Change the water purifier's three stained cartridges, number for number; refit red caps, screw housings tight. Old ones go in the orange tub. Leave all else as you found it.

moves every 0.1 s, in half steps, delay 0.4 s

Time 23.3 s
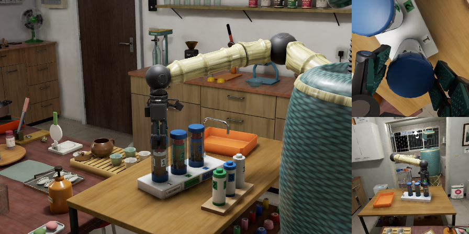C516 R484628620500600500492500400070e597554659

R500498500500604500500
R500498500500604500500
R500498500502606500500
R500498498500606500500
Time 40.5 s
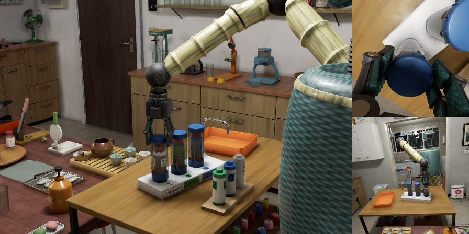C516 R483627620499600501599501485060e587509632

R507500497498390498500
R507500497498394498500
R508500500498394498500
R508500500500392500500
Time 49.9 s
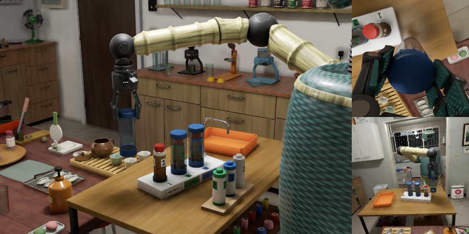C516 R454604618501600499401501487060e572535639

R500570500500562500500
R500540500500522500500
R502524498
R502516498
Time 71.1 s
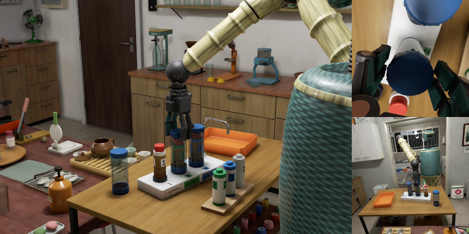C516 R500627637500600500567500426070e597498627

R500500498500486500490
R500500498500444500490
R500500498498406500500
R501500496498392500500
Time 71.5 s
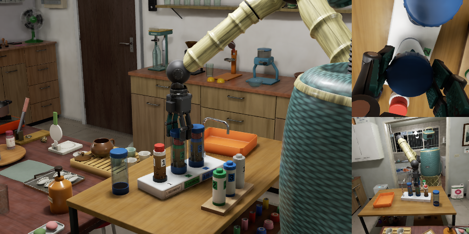C516 R501627637500600500567500426060e597498627

R501500496498388500500
R503500496498388500500
R503500496498388500500e526548546
R505500497498388500500
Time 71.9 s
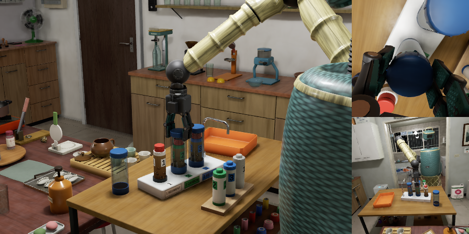C516 R500627637500600501590500456060e600502633

R505500497498388500500
R505500497498390498500
R507500497498388498500
R507500497498392500500
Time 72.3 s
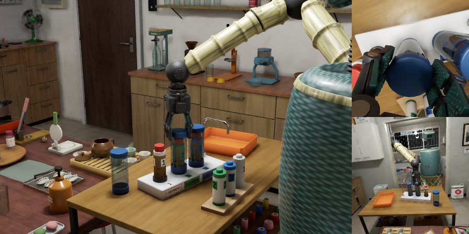C516 R500627637500600501593500538060e606513644

R506500499498392500500
R508500500498394500500
R508500500498394500500
R508500502498394498500
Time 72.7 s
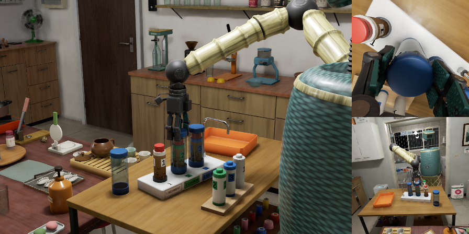C516 R500627637500600501534500594060e610523651

R508500502498394498500
R508500502498394498500
R506500501498392498500
R506500503498394498500
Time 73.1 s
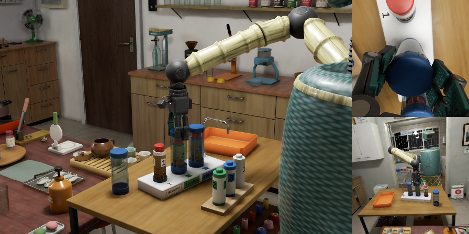C516 R500627637499600500456499590060e613531656

R506498503498394498500
R506498503498394498500
R504498503500394498500
R504498503500396500500
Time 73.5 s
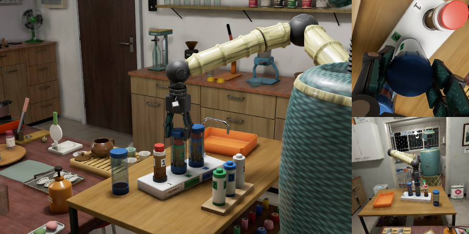C516 R500626636499600500405499532060e615538660

R504496503500394500500
R502496502500394500500
R502496500500398500500
R502496500500414500500
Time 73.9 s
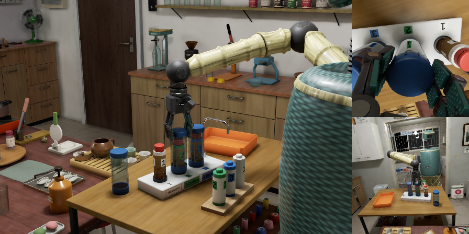C516 R501626637500600500411500454060e616544662

R502496500500454500500
hold
hold
R500498498500500500500
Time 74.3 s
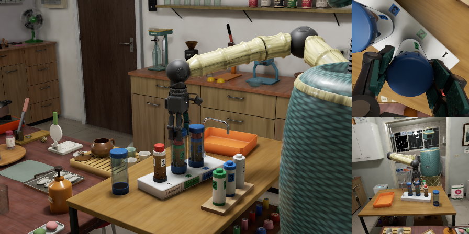C516 R501626637500600500471500404060e617549664

hold
hold
hold
hold
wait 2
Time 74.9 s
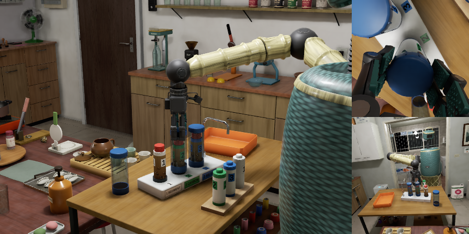C516 R501626637500600500491500400060e617550664

hold
hold
R500500498500500500511
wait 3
R500498500500520500500
R500498500500558500500
R500496500500586500500
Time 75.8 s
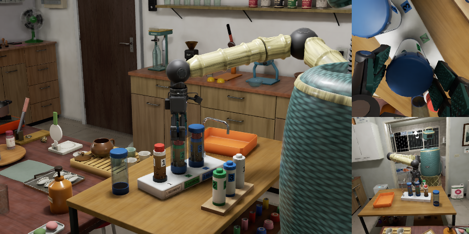C516 R501626637500600500491500400071e617550664

R500496500500598498500
R500498500500602498500
R500500500500604500500
R500500500500604500500
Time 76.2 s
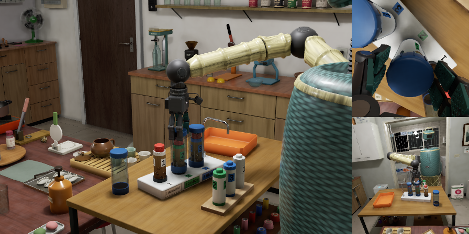C516 R501626637500600500462500407071e617549664

R500500498500604500500
R498500498502606500500
R498500500502604498500
R500498500500604500500
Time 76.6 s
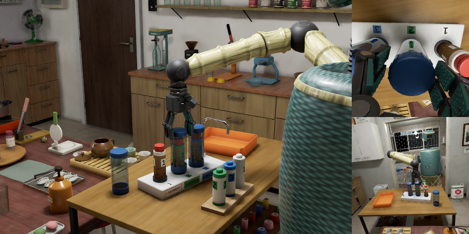C516 R501626637500600500408500460071e616543662

R500498500500604500500e496476489
R500500500500604500500
R500500498500604500500
R498500498500604500500
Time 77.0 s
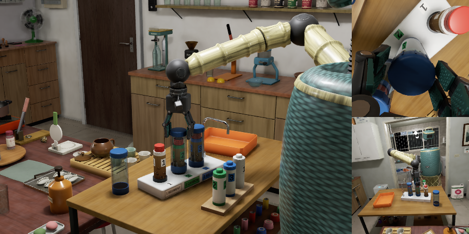C516 R501626637500600500408500539071e614537659

R498498500500604500500
R500500500500604498500
R500498500500606498500
R500498500502606500500
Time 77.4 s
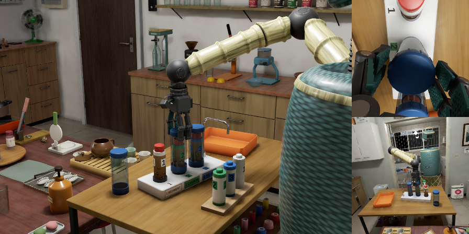C516 R501626637500600500463500593071e613531656

R500498498502610500500
R500500498500610500500
R500500500500610500500
R498500500500610498500
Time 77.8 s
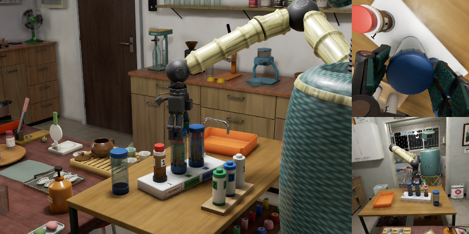C516 R501626637500600500541500591071e611523651

R498498500500610498500
R498498498502608500500
R500498498502608500500
R500498500500610500500e465452440
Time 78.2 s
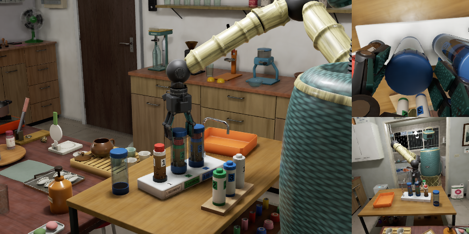C516 R501626637500600500595500530071e607513644

R500500500500590500500
R500500500500546498500
hold
R502500502500500500500
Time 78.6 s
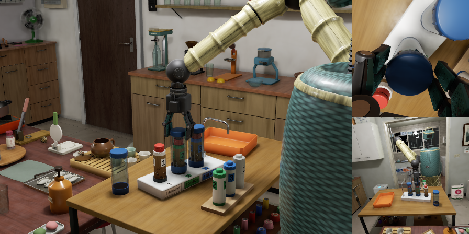C516 R501626637500600500587500450071e601503634

R500500500500498500460
R498498498500498500460
R498500498500500500460
R500500498500500500490
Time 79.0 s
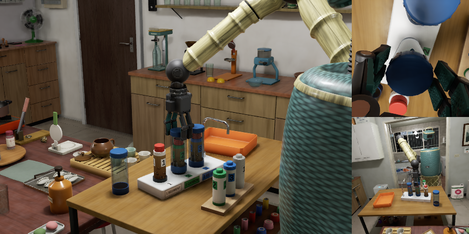C516 R501626637500600500567500426071e597498627

R500500498500478500490
R500500498500434500490
R500500498500402500500
R500500498498392502500
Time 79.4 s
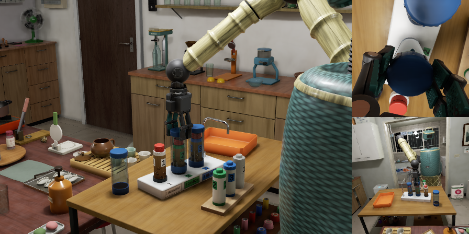C516 R501626637500600500567500426060e597498628

R503500496498388502500
R503500496498388500500
R503500496498388500500
R505500497498388500500
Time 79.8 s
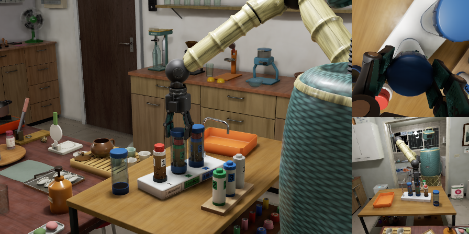C516 R500626637500600501595500470060e601503634

R505502497496388499500
R505502497496388499500e518544534
R507502497498392500500
R507502497498392500500
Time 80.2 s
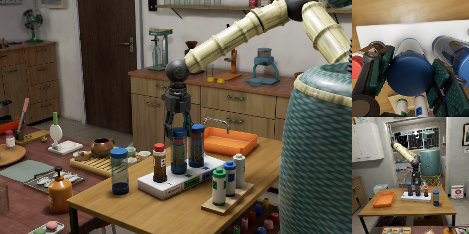C516 R500626637500600501586500551060e607513644

R506502499498392500500
R506502499498392500500
R506502499498394500500
R508502502498394498500
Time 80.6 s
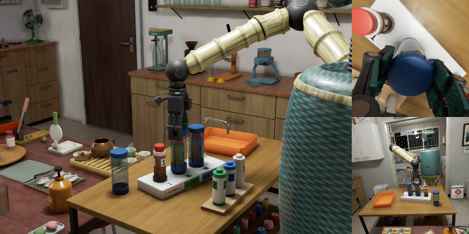C516 R500626637500600501521499598060e611522651

R508502502498394498500
R506500501498394498500
R506500501498394498500
R506500501498394498500
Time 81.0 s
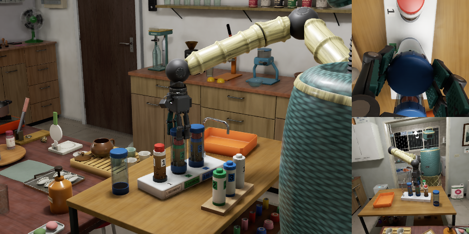C516 R500626637499600501444499583060e613531656

R506498503498394498500
R506498503498394498500
R504498503498396498500
R504496503500394498500
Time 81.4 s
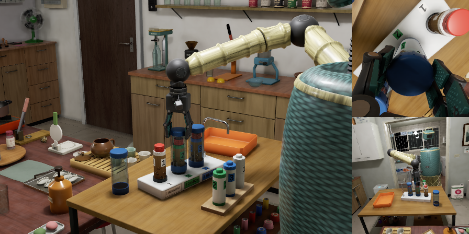C516 R500626637499600501402499518060e615538660

R504496501500392500500
R504496501500394500500
R502496500500396500500
R502498500500422498500
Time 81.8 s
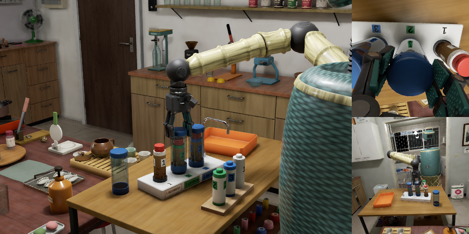C516 R500625637500600500418499442060e616544662

R500498500500464498500
hold
hold
R500498500500500500500
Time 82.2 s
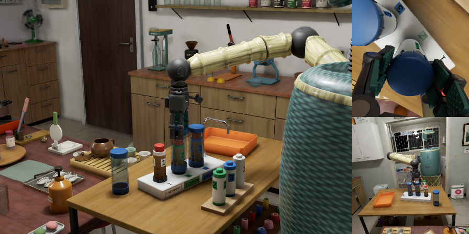C516 R501625637499600500482500402060e617549664

hold
hold
R500494498
hold
hold
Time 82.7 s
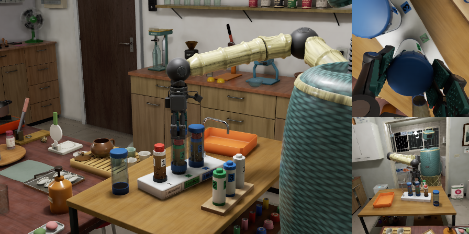C516 R501625637500600500490500401060e617549664

hold
R498482500
R498460500
R500432498
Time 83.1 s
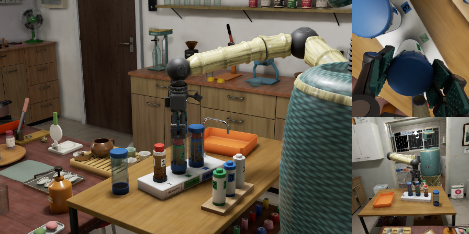C516 R501624637500600500490500400060e617549664

R500410498
R498398498
R498392500e503460486
R496400501500510498500
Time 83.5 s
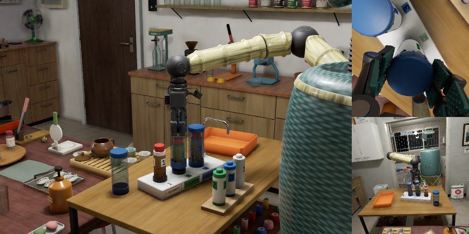C516 R501621637500600500490500400060e617547663

R489416504500526498500
R462448515500558500500
R431484527502588500500
R411512538502602500500
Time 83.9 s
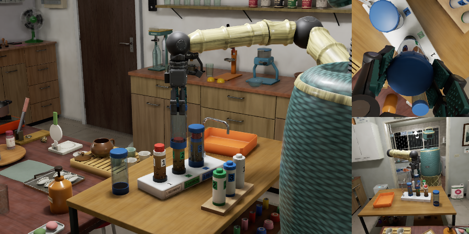C516 R501599637500600500490500400060e619538661

R404530540502606500500
R415554536502604500500
R431576531502604500500
R451592523502604500500
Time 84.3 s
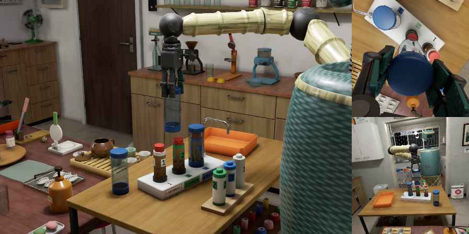C516 R496587639500600499459499409060e612531656

R464602515502606500500
R478608510504604501500
R487610506504604501500
R493606503502606500500
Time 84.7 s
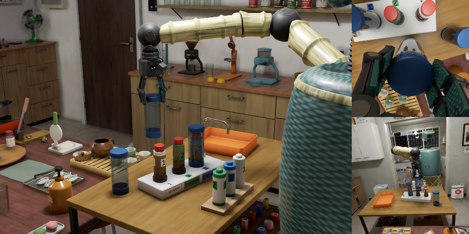C516 R475598648501600499403501475060e595532651

R498596502500598502500e477514493
R500570500500560502500e485510495
R502542498502522500500e492512500
R502522498e495512503
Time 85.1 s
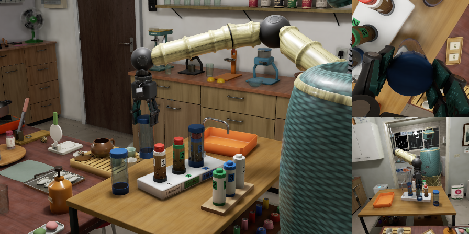C516 R469621651501600500414501552060e586538649

R500514498500500500500e498508502
R500508498
hold
hold
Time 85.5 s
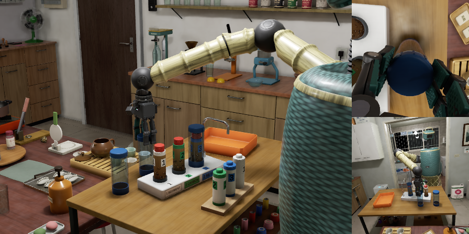C516 R468637652500600500447500585060e582541648

hold
R500500500500500500500
hold
hold
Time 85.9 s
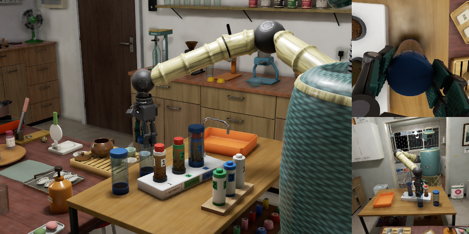C516 R469638651500600500448500585060e582542648

hold
R498500500500500500519
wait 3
R500492498
R500472498
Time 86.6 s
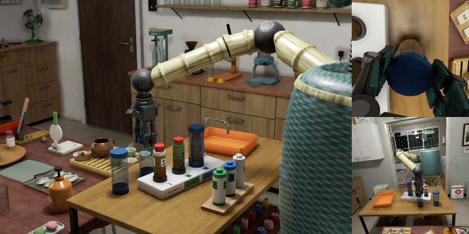C516 R469638652500600500448500585060e582542648

R500452498500504500494
R502434498500516500500
R510430500500534500500
R526442501500564500500
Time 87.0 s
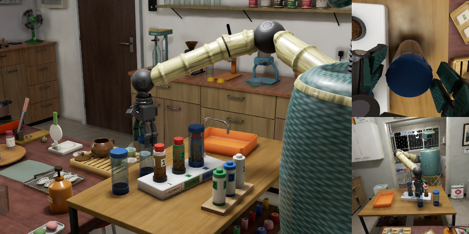C516 R468638651500600500448500585079e582541648

R542458502500586498500
R554470504500592500500e539438487
R558480503500592500500
R559486501500592500500
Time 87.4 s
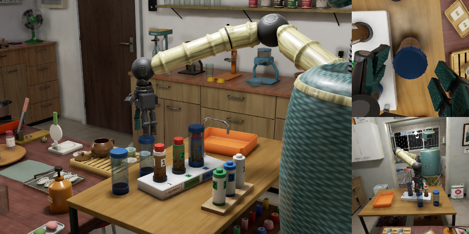C516 R469625651500600500459500591073e585534647

R560490504500594498500
R560494504498592498500
R560494504498592500500e534444474
R561496502500592500500e531442467
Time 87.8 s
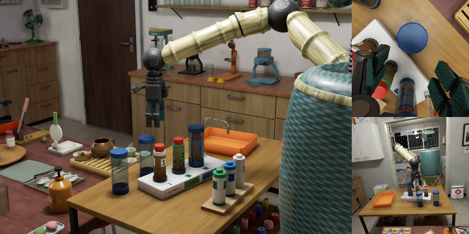C516 R480618652499600500525500597073e594521644

R561494502500594498500
R561496502500594498500
R560496504500592498500
R560496504500592498500
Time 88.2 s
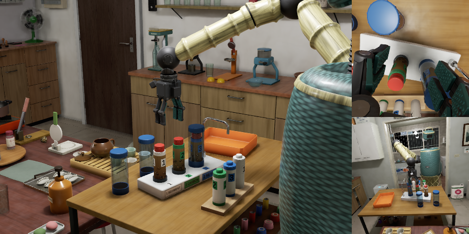C516 R493617653500600500582501557073e602509640

R557496501500592498500e508446449
R547496501500594498500e495448444
R530496502500578500500e489462453
R512498500500542500500e493482474
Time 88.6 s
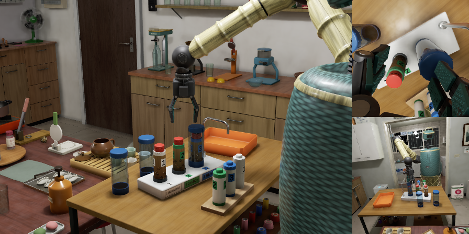C516 R505616653500600500600500498073e609498632

hold
hold
R500500500
hold
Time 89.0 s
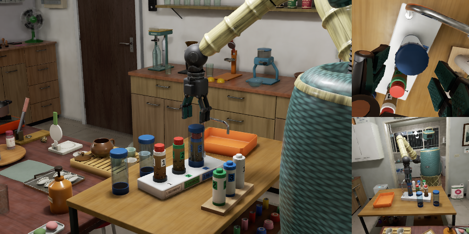C516 R517616654499600500571500430073e609487621

hold
R500500498
hold
hold
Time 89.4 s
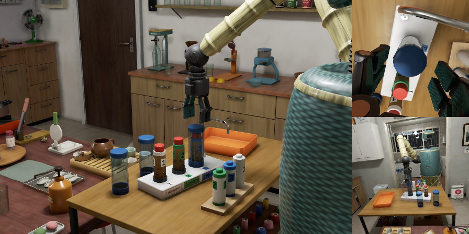C516 R518616654500600500567500426073e609487620

R498516500500520500500e496510511
R498536500500542498500e495522526
R498550502500548498500e487526526
R500554502500546500500e472518507
R500540498500536500500e471508494
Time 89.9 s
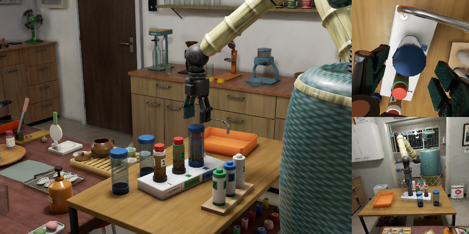C516 R518616653500600500566500425073e609487620

R499524496502522500460
R498508498502510500460
R502504500500502500460
R502502500500500500490
